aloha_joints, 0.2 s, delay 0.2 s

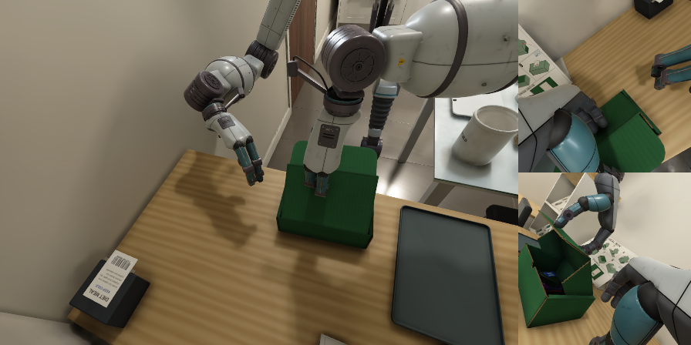R joints 21 24 0 100 70 -64 -47, 685 -226 968, 32 34 -89, 57 68 46, 60, tips 21 17 153, 30 98 155, 6 98 154. L joints 82 24 -82 93 64 -87 68, 657 -43 1030, -40 0 -92, -92 0 40, 71, tips 21 -12 153, 30 -103 154, 6 -103 154. Torso joints 569. Base. Camera 1033 13 1500, -52 -32 -79, -37 92 -13
[1.424, 0.420, -1.429, 1.626, 1.114, -1.526, 1.179, 0.59, 0.021, -0.012, 0.153, 0.030, -0.103, 0.154, 0.006, -0.103, 0.154, 0.365, 0.427, -0.001, 1.744, 1.218, -1.125, -0.812, 0.51, 0.021, 0.017, 0.153, 0.030, 0.098, 0.155, 0.006, 0.098, 0.154, 0.569, 0.000, 0.000, 0.000]

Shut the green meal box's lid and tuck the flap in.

[1.424, 0.420, -1.428, 1.625, 1.117, -1.527, 1.177, 0.59, 0.021, -0.012, 0.153, 0.031, -0.103, 0.155, 0.006, -0.104, 0.154, 0.594, 0.373, -0.063, 1.452, 1.158, -1.283, -0.429, 0.51, 0.021, 0.017, 0.153, 0.030, 0.098, 0.155, 0.006, 0.098, 0.154, 0.569, 0.000, 0.000, 0.000]
